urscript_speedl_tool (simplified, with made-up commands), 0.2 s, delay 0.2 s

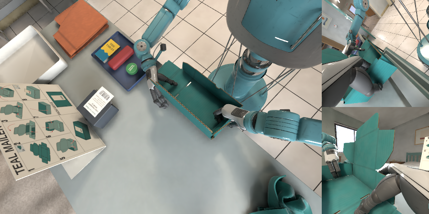R -60 633 253, 64 62 -45, -29 -36 -89, 96, tips 24 -16 122, 21 105 124, 4 106 125. L 151 641 131, -12 98 -16, 70 -3 -72, 16, tips 15 -33 123, 21 -64 124, 4 -64 124. Base. Camera 1463, -15 94 30, 99 15 0

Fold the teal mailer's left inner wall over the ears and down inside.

right: speedl(in_tool([0.000, 0.000, 0.000, 0.00, 0.00, 0.00]), a=5)
right: rq_move(0)
right: set_thumb([0.009, -0.001, 0.002])
right: set_index([0.000, 0.000, 0.000])
right: set_middle([0.000, 0.000, 0.000])
left: speedl(in_tool([-0.001, 0.005, 0.000, 0.00, 0.00, 0.00]), a=5)
left: rq_move(255)
left: set_thumb([0.000, 0.000, 0.000])
left: set_index([0.002, 0.007, -0.002])
left: set_middle([-0.002, 0.010, -0.002])
set_base([0.000, 0.000, 0.00])
